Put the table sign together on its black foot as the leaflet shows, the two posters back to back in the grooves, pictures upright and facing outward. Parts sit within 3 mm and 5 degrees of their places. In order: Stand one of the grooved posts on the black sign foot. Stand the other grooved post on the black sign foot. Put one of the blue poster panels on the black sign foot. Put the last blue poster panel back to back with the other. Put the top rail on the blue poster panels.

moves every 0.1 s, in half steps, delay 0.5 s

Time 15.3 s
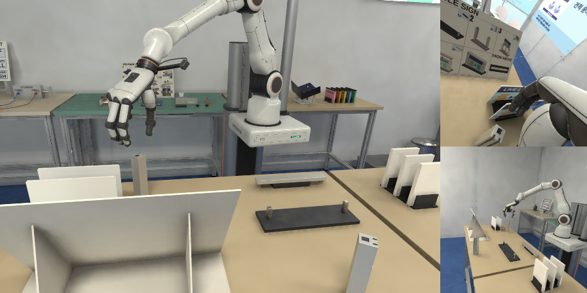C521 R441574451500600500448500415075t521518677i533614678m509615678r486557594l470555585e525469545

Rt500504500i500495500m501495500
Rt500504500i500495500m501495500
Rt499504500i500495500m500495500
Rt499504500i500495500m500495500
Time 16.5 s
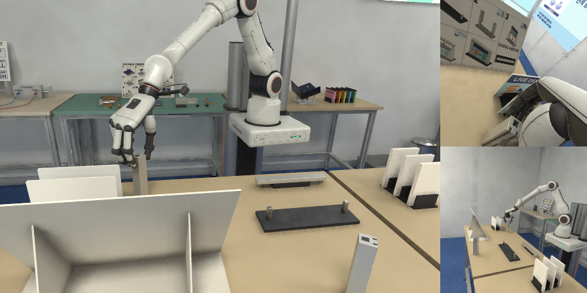C521 R441591450500600500447500415039t521534677i533594678m509595678r486557594l470555585e519473540

Rt502522494i498490497m499491496r500500496l500501497
Rt503536487i497484494m499485492l501500496
Rt504539485i497481493m499482491r500500496l501501496
Rt504539485i497479492m499480491r500500496l501501496
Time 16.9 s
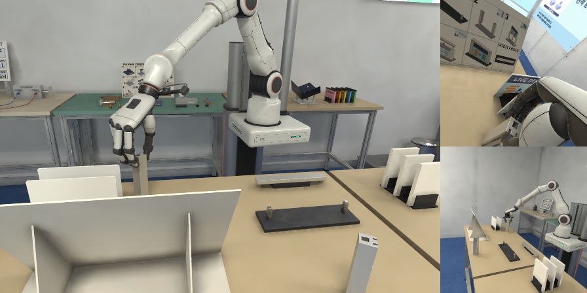C521 R441591450500600500447500415029t521539677i534589679m509589678r486557594l470555585e519473540

Rr500500496
R502494501i497479493r500501496l501501497
R506476501r500501496l500501497
R516456500499494502500
R545448494499480502500r500501496l500501497
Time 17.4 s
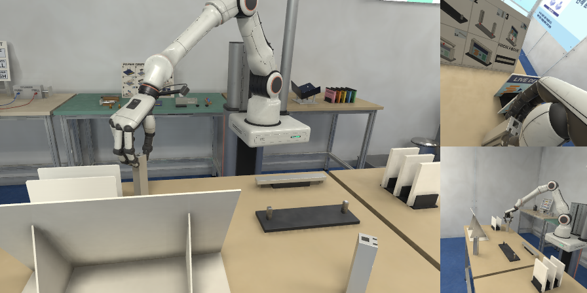C521 R441592450501600500447500415026t522542676i533589678m509589678r486557589l470556581e519473540

R575454491500468500500
R598464489500460500500r499501497l500501497
R608472487501456498500
R609480488501456498500r499502498
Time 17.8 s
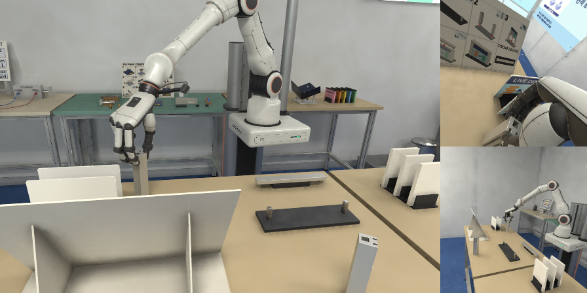C521 R442587450500600499449499414026t522542676i533589678m509588678r486558584l470558576e521472541

R609482488501454498500
R610484487500454496500
R610486487500454496500
R610488487500454496500
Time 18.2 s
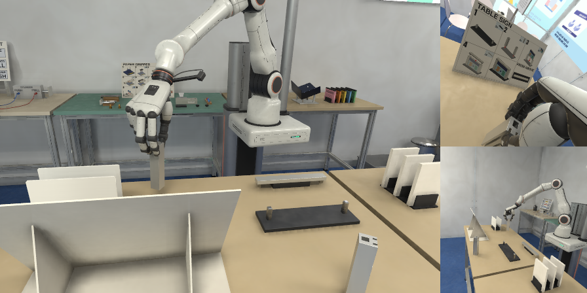C521 R459580448499600499471499404026t522542676i533589678m509589678r486559581l469559573e528468545

R613490486500452496500
R612490488499452497500
R610492487499454497500
R610492487500454496500
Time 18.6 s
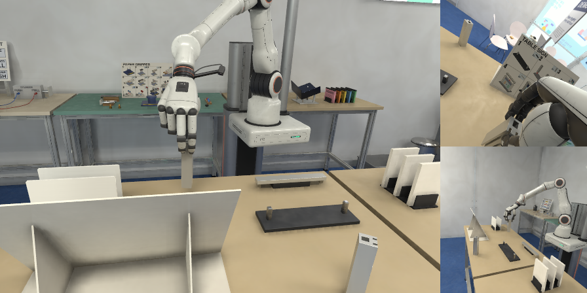C521 R482577445498600500505500400026t522542676i533589678m509589678r485560580l469559572e535465548

R610492487502454497500
R612492488502454497500
R612494488500454496500
R610494487500454496500
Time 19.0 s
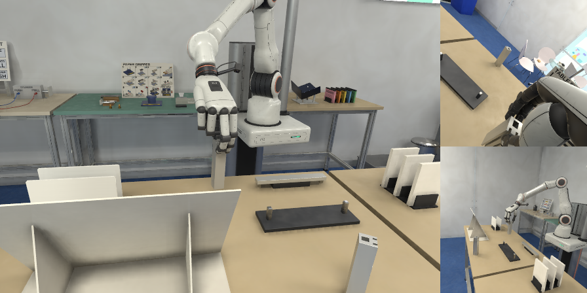C521 R510574441498600499543500410026t522542676i533589678m509589678r485560580l469559572e540465548

R609494486499454497500
R610494487501454498500
R612494488502454497500
R609496488500454496500
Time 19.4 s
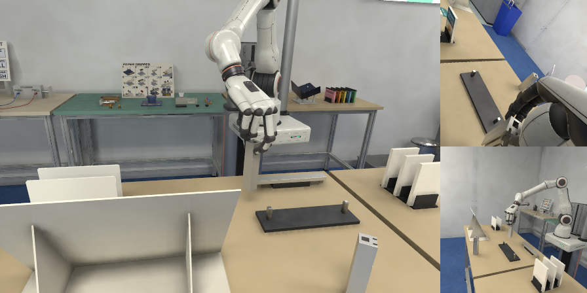C521 R531573438499600499569500427026t522542676i533589678m509589678r485560580l469559572e542465546

R610496487499454497500
R610498487501454498500
R610500487501454498500
R598502489500460496500
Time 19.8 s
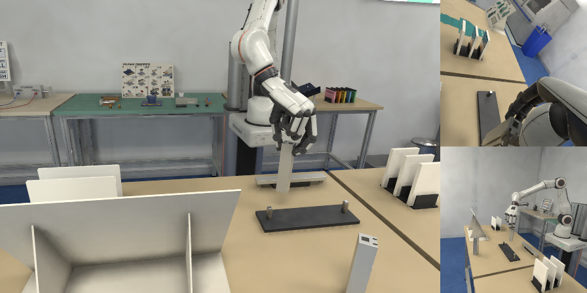C521 R555572435499600499590501456026t522542676i533589678m509589678r485560580l469559572e545467539

R587502491500464496500
R564508494501472498500
R543510495501482498500
R520506498499492497500
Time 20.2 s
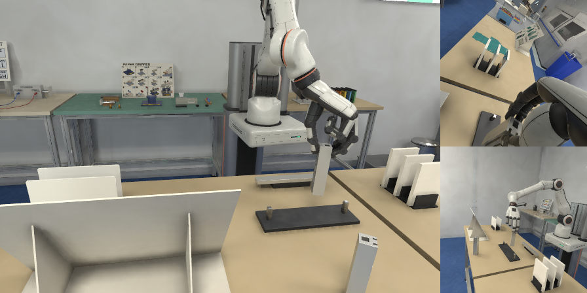C521 R579572432499600499599501490026t522542676i533589678m509589678r485560580l469559572e550471529

hold
Rt503538486i497478492r500501499
hold
hold
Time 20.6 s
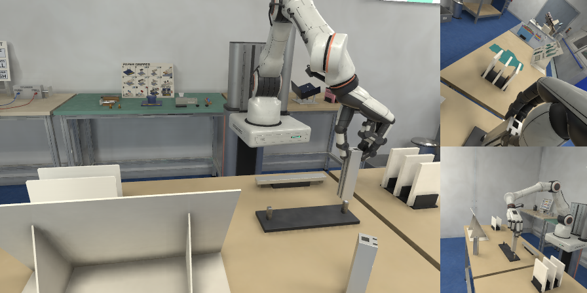C521 R597574430499600500599501515026t522542676i533589678m509589678r485560580l469559572e556477519

hold
R496498502
hold
hold
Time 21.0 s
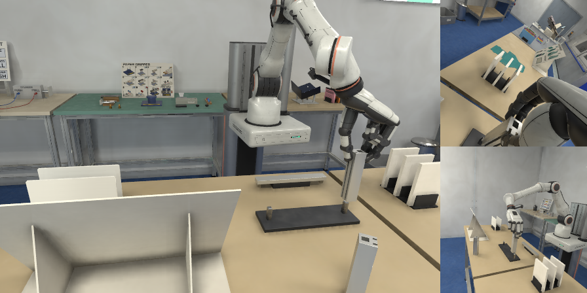C521 R598575430500600500599500517026t521542676i534588678m509589678r486561579l469559572e557478517

hold
R498498503
R498500508
R498504511
R499506509
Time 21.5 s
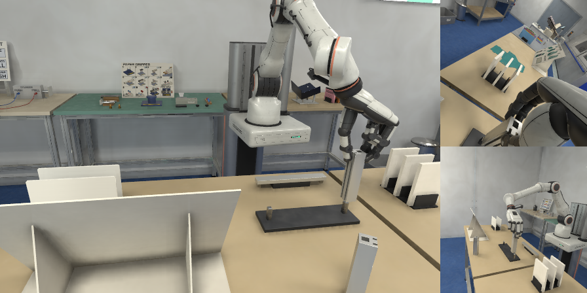C521 R598575430500600500599500517026t521542676i534588678m509589678r486561579l469559572e557478517

R498506508
R498504508
R498506508
R500508504
R499508502
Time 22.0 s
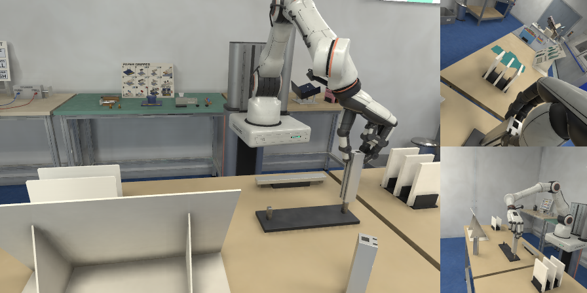C521 R598576431500600500599500516026t521542676i534588678m509589678r486561579l469559572e557478518

R499506502
R498508503
R499508502
R501508503
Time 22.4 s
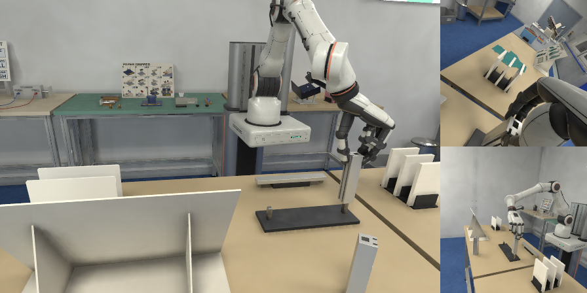C521 R598578432500600500599500517026t521542676i534588678m509589678r486561579l469559572e557478518

R502506501
R502506501499500502500
R500508500
R501508503
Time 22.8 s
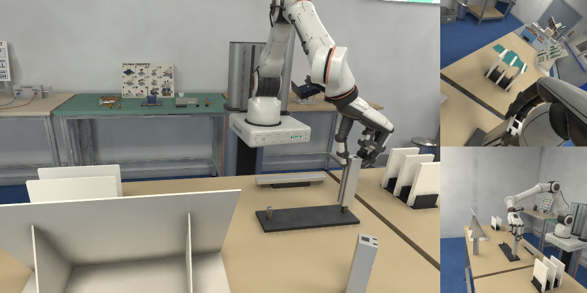C521 R597581432500600500599500517026t521542676i534588678m509589678r486561579l469559572e557478517

R501508503500500500500
R501506503
R500506500502500501500
R502508501
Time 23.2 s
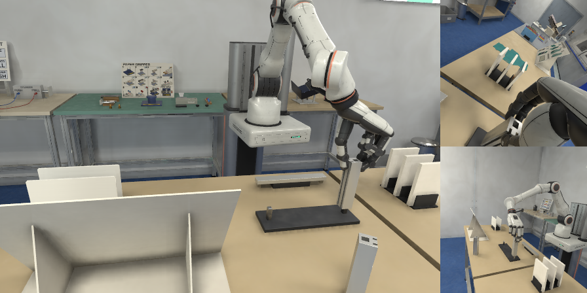C521 R598583432500600500599501516026t521542676i534588678m509589678r486561579l469559572e557479517

R502508501
R501508503499500502500
R501508503
R502508501
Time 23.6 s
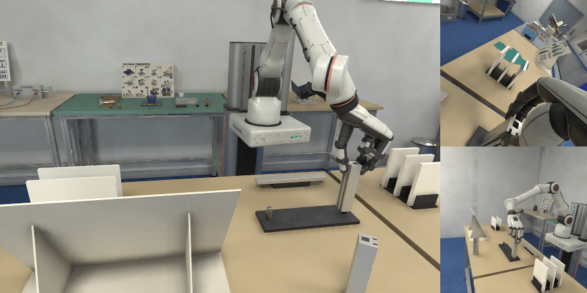C521 R598585432499600500599501516026t521542676i534588678m509589678r486561579l469559572e558480515

R500506500
R499506502500500500500
R499496502
hold
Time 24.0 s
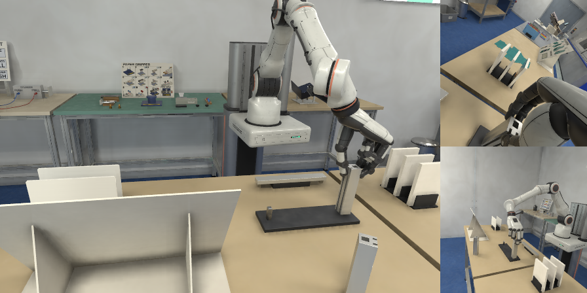C521 R598588432498600501599502516026t521542676i534588678m509589678r486561579l469559572e558480514

hold
Rt505538486
hold
hold
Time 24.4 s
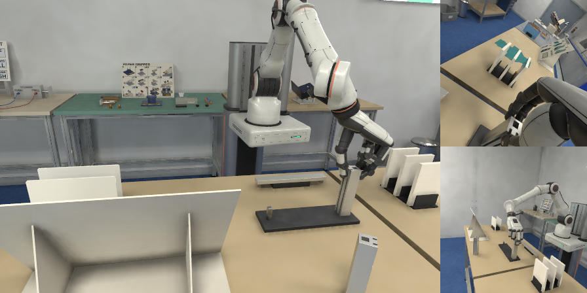C521 R599589432497600500599502516026t521542676i534588678m509589678r486561579l469559572e558481514

Rt502520494i498489496m499490496
Rt499500500i500499500m500499500
R499494502t500499500i500501500m500501500
R499490502t500499500i500502500m500502500
R499472502t500500499i500502500m500502500
R497454498500502500500t500499500i500503500m500503500
R491446480500518500500t500493500i500508500m500508500r500498505l501498504
R485450459500536500500t500488500i500513500m500513500l500498504
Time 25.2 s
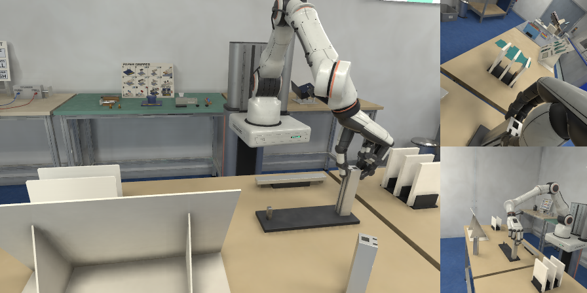C521 R599588432497600501599502516028t521539677i534589678m509589678r486561579l469559572e558481514

R478464440498550499500t500485500i500516500m500516500r500496506l501498508
R473478428497560501500i500513500m500512500r500499507l501499506
R472488425496564500500
R475490425496564500500r500500506l500500502
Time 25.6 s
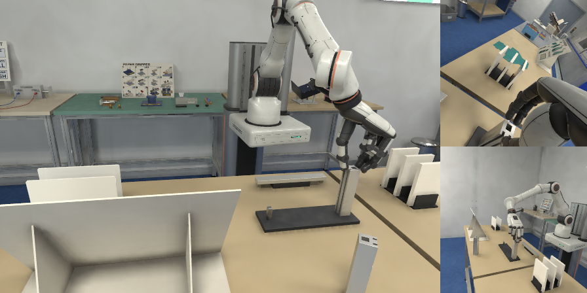C521 R598581431498600500599502514033t521538676i534592678m509593678r486561579l469559572e558479516

R473492424496566500500r500500503l500500503
R472496425493564500500r500500503
R472498425493564500500r500500502
R473496424495564501500l501499501
